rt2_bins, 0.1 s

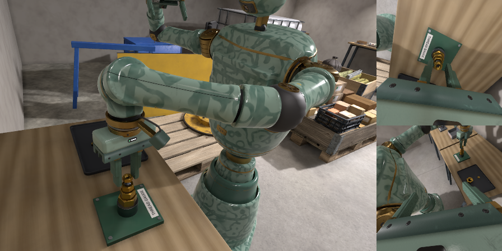R 301 -239 389, 13 77 -62, 98 -20 -4, 110. L 629 204 119, 0 1 -100, 99 16 0, 30. Camera 763 568 476, -53 -69 -50, -83 54 13

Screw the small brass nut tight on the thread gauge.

0 128 128 128 128 128 128 0 127 128 127 127 128 165 185
